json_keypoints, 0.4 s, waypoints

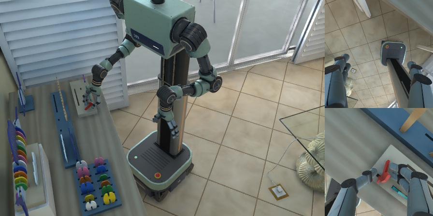R 345 -278 70, 41 -2 -91, 26 -96 13, 27, tips 0 -12 146, 12 31 147, -12 31 146. L 260 260 219, 0 0 -100, 0 -100 0, 126, tips 0 75 145, 12 -74 147, -12 -74 147. Base. Camera 1010 894 1375, -53 -46 -72, -68 73 3
{"right": {"points": [295.7, -275.9, 179.6, 339.2, -255.8, 67.1, 351.0, -300.3, 73.3], "thumb": [0.0, -12.4, 145.7], "index": [11.5, 31.4, 146.6], "middle": [-11.5, 31.0, 146.5]}, "left": {"points": [259.9, 259.7, 339.4, 259.7, 186.6, 219.5, 259.7, 332.7, 219.4], "thumb": [0.0, 75.1, 145.4], "index": [11.5, -74.1, 146.5], "middle": [-11.5, -74.1, 146.5]}, "base": [0.0, 0.0, 0.000]}

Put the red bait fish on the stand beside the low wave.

{"right": {"points": [274.6, -278.6, 168.4, 345.2, -259.1, 70.6, 341.7, -305.1, 69.8], "thumb": [0.0, -12.5, 145.2], "index": [11.5, 31.9, 146.6], "middle": [-11.5, 31.7, 147.0]}, "left": {"points": [259.8, 259.6, 339.5, 259.7, 186.4, 219.6, 259.7, 332.5, 219.4]}, "base": [0.0, -0.2, 0.001]}
